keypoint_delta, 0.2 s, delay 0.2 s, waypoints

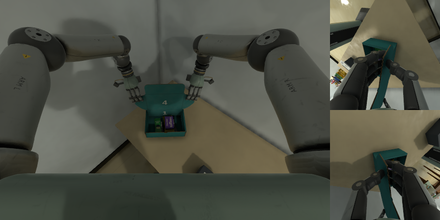R 151 580 461, -18 91 -37, 10 -36 -93, 0, tips 0 -8 144, 23 6 147, 0 7 146, -23 7 146. L -156 580 450, 22 91 -34, 0 35 94, 0, tips 0 9 144, 23 -5 147, 0 -7 146, -23 -7 147. Base. Head 0 57. Camera 776, 0 84 54, 100 0 0

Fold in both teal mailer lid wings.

R511498465479502530466504531t500521487i500486493m500487494r500488494 L491499464519501532532502534t500478488i500513494m500511495r500513494 B500500500
